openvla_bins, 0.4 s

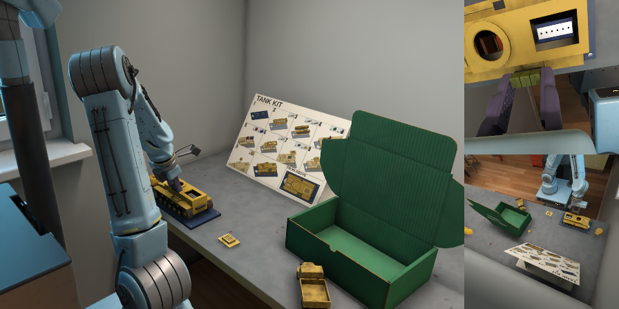R -160 96 1148, 24 76 60, 68 31 -66, 29. Camera 663, 1 -91 -41

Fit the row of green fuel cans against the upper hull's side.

127 145 135 128 128 128 90
